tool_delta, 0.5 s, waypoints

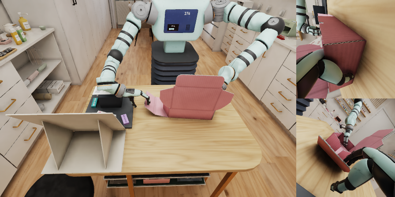R -34 512 575, 37 93 -1, 93 -37 -1, 58, tips 13 4 105, 18 74 106, 3 75 105. L 315 544 571, 3 75 -66, 100 -3 1, 6, tips 13 -31 104, 18 -49 105, 3 -50 105. Base. Camera 565, 0 64 77, 100 0 0

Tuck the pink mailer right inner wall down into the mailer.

R519559505485498506501t500500500m500500500 L500500501500500500494t502492497i500504499m500503499 B500500500
